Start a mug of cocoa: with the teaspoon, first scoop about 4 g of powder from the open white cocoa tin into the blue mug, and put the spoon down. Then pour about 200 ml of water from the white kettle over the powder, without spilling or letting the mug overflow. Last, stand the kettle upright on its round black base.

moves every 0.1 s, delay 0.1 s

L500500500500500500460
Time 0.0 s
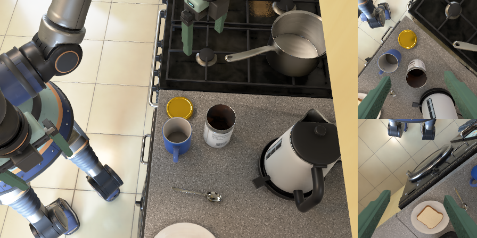C564 R440646297501600500575499566080e373609293 L513652370500600500575500566080e459616411

L500503497500499500460
L499508493499498499460e505507506
L497517486499496497460e511514512
L495526479498494496466e510514512
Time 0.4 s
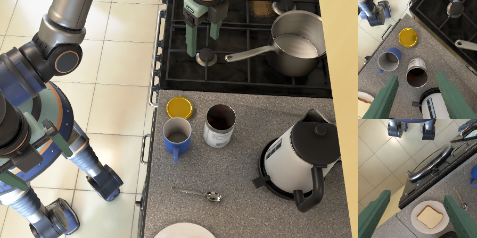C564 R440646297501600500575499566080e373609293 L512655367501600499573500568052e460617412

L495532472497492495500e507510508
L494536468496491495500e510511505
L493540465496491494500e510508501
L493540465496491494500e506501495
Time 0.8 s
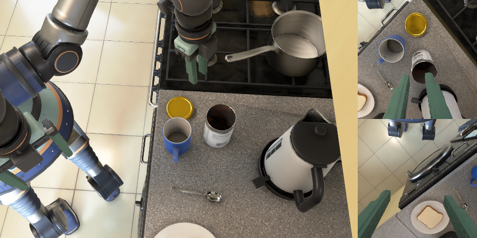C564 R440646297501600500575499566080e373609293 L510670355509599495564498576023e464622416

L493539466496491494500e509502491
L493539466496490494500e513503488
L494540466496490495500e513500482
L494539466496491495500e514500478
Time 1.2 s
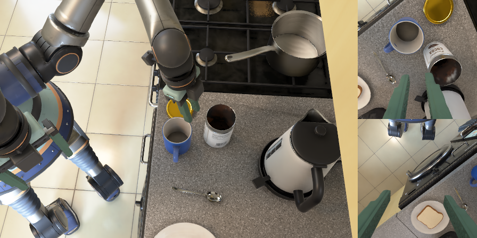C564 R440646297501600500575499566080e373609293 L507687340519598493552496585023e469623411

L493538466496491494500e517503474
L493539466495490494500e521507470
L494540466495490494500e523511465
L495539465496491494500e523514460
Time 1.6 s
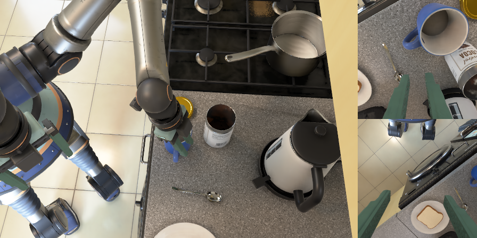C564 R440646297501600500575499566080e373609293 L504704325528595491539497592023e476624400

L495536467496491494500e522518461
L494534470496492495500e521523463
L495526477497494496500e516522471
L498517485498495497500e511518482
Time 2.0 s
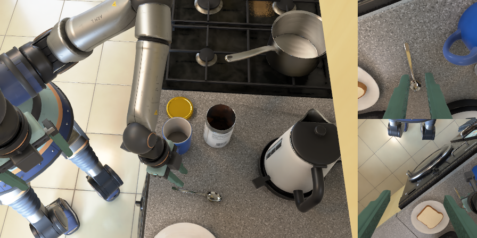C564 R440646297501600500575499566080e373609293 L501720311537592491528499596023e486631382

L499509492e506510491
Le503504498
hold
hold
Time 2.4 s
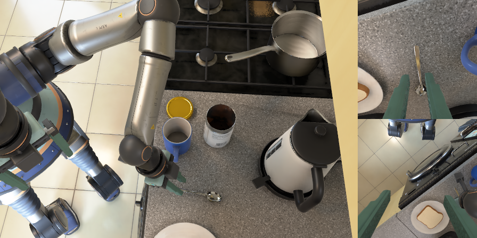C564 R440646297501600500575499566080e373609293 L501723308539592491524500597023e489636377

L501501500
L503506500
L505511500
L506516500
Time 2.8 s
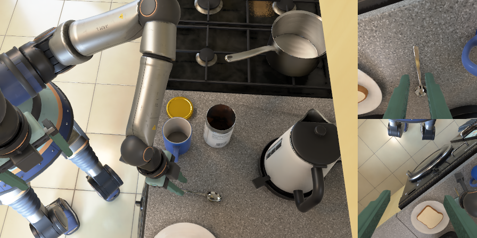C564 R440646297501600500575499566080e373609293 L502725308539592491524500597023e489637376

L507519500
L505517499
L502513500
L501511500
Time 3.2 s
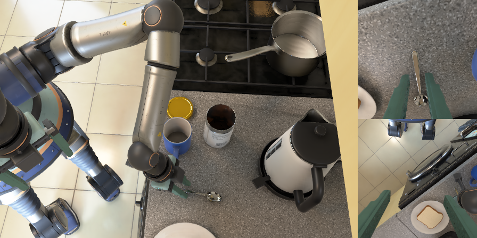C564 R440646297501600500575499566080e373609293 L504732308539592491524499597023e491640374

L500510500
L500506500
hold
L500503500500500500500
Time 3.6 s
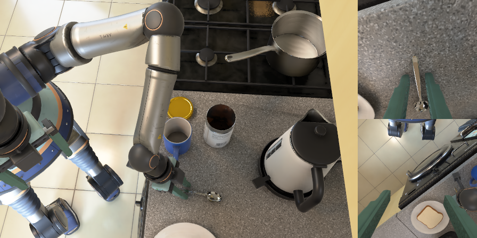C564 R440646297501600500575499566080e373609293 L504735308540591490524500597023e491642373

hold
hold
L500502500
L500502500500500501495
L500501500
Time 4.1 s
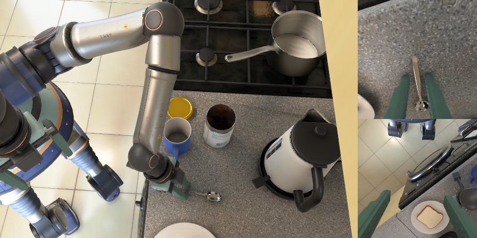C564 R440646297501600500575499566080e373609293 L504735308540591490524500597023e491641373

hold
L500501500500500500495
hold
L500501500500500500496
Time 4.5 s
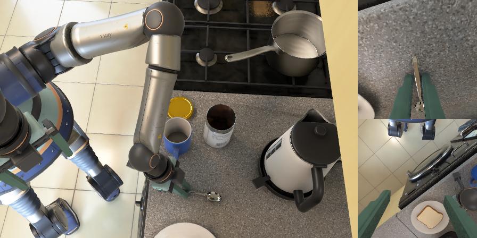C564 R440646297501600500575499566080e373609293 L504735308539591490524500597013e491642373

hold
hold
L500500500500500500497
L500495500500500501500
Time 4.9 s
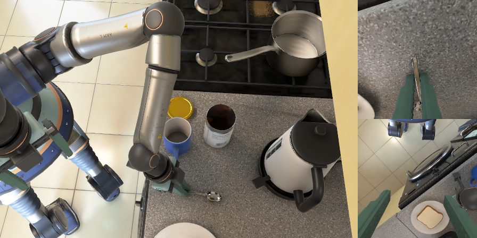C564 R440646297501600500575499566080e373609293 L504735308539591490524500597008e491642373

L500486500501500502500
L500472499501500503500
L499461500501499504500
L500454501501496507500
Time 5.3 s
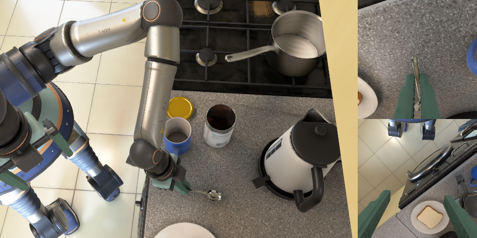C564 R440646297501600500575499566080e373609293 L504726308536593491524500597007e490639376

L501452503500493511500e496493517
L503454505499489514500e498497516
L505461507499486515500
L506464507499484517500
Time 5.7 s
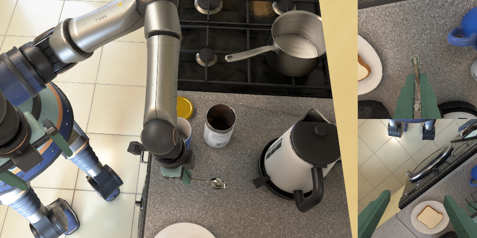C564 R440646297501600500575499566080e373609293 L505706310520598494511504599007e488635383

L506465507498483518500
L506466508498482518500
L507466509498481518500
L507469509497482518500
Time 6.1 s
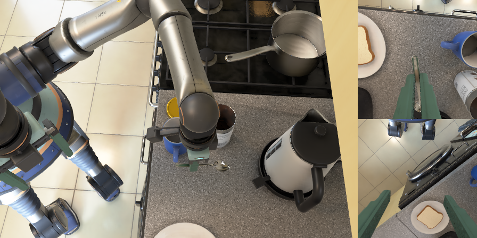C564 R440646297501600500575499566080e373609293 L508690313494600492483507598007e488635385

L507472510496482517500
L508476512494481517500
L509480514493481516500
L510485517491482515500
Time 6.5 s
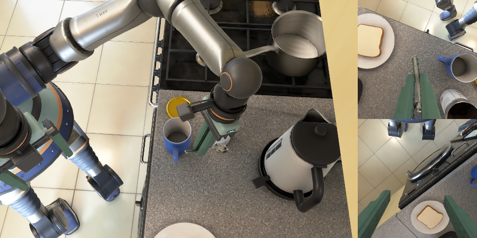C564 R440646297501600500575499566080e373609293 L511679318472594479454506589007e488636388

L510488518490482514500
L510492519489482514500
L511495520488482513500
L512498522487482512500
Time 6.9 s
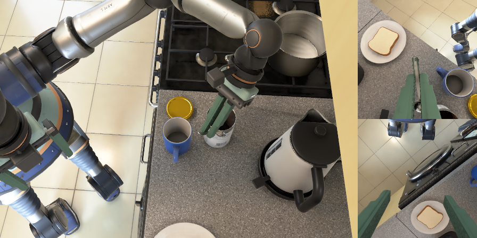C564 R440646297501600500575499566080e373609293 L515674326462581456430506572007e489642399

L512499523487482512500
L513500523487482512500
L513500522487483511500
L511500519489485509500
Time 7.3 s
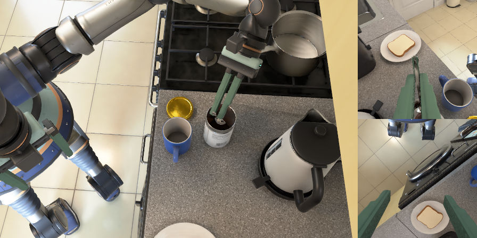C564 R440646297501600500575499566080e373609293 L521673336465563431412504548007e487656415

L508500515492489507500
L506500510495493505500
L504500506497495503500
hold
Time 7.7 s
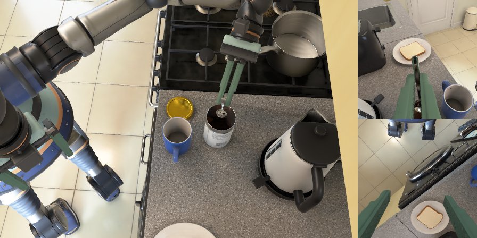C564 R440646297501600500575499566080e373609293 L524673342471551419406500534007e484668423

L500500501499499500500
hold
hold
L500506500
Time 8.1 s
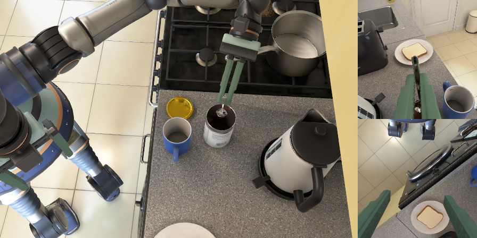C564 R440646297501600500575499566080e373609293 L524674343472550418405500532007e484670424

L500514500
L500525500
L500534501499500501500
L500539501
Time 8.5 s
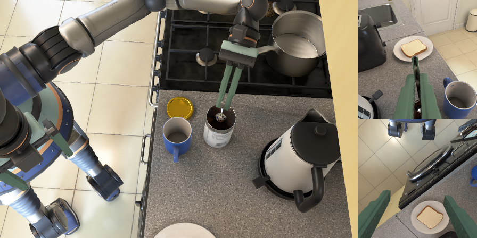C564 R440646297501600500575499566080e373609293 L524681343472550418405500532007e483673425

L501538501499500500500
L500531500
L500525500e498502503
L500521500e497501503
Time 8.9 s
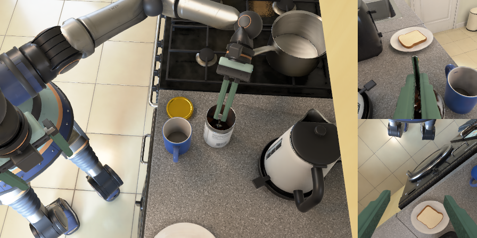C564 R440646297501600500575499566080e373609293 L524697343472549417405500532007e481680427

L500520500
L500518500
L500518500
L500513500503500499500
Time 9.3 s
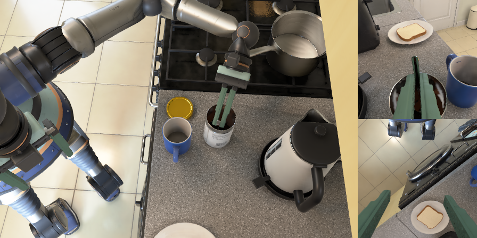C564 R440646297501600500575499566080e373609293 L524705343472549417405500532007e480681428

L501509501506500498500
L501506502510500497500
L501505503514500495500
L501504504516500494500
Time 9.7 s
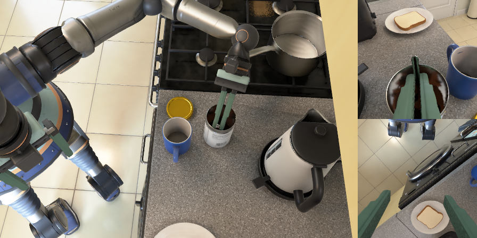C564 R440646297501600500575499566080e373609293 L525709344474559423405500532007e480680428

L502504505516500494500
L502503505514500495500
L501500503512500496500
L500494499509500497500
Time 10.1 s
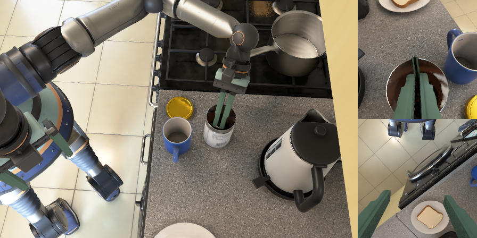C564 R440646297501600500575499566080e373609293 L525711346479576439405500532007e482676426

L499488495507500497500
L498486494509500497500
L497486493511500496500
L496488491513500495500
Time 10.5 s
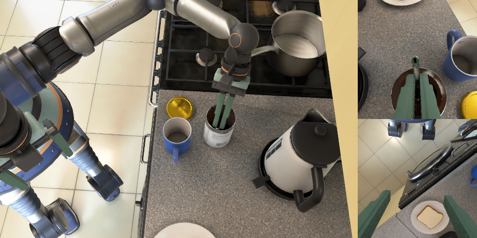C564 R440646297501600500575499566080e373609293 L525706343482585450405500533007e484670423

L496491490514500495500
L496494490516500494500e508473478
L497496490517500494500
L497497490516500494500
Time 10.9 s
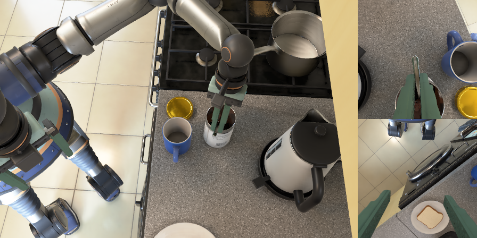C564 R440646297501600500575499566080e373609293 L523702339490595471405500533007e488658415

L497497491516500494500
L497497492516500494500
L497496492516499494500
L498491494513499496500
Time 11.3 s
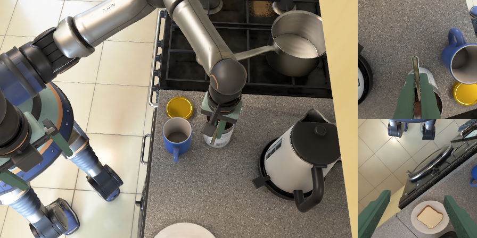C564 R440646297501600500575499566080e373609293 L522701335499600495405500533007e490646403

L498485496510500497500
L499483498507500498500
L499486499504500498500
L500492499
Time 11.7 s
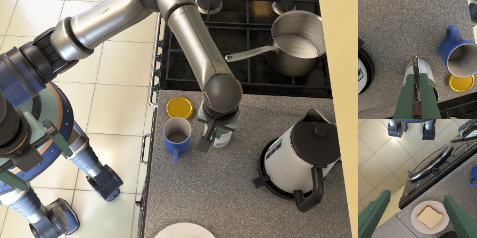C564 R440646297501600500575499566080e373609293 L521695333503600509405500532007e489638393

hold
L500500500
hold
hold
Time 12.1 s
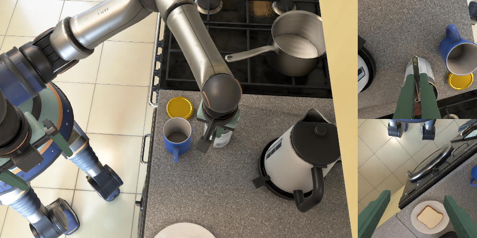C564 R440646297501600500575499566080e373609293 L521694333504599510405500532007e488637392

L500500500498500501500
L501501501495500502500
L501502501492500503500
L500502502489500504500
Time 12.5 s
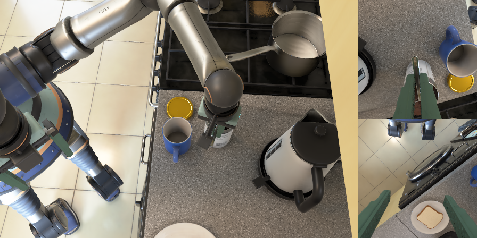C564 R440646297501600500575499566080e373609293 L521694334502600505405500532007e488638394

L501502503486500505500
L501501504484501506500
L502500505483500506500
L502499506483500506500
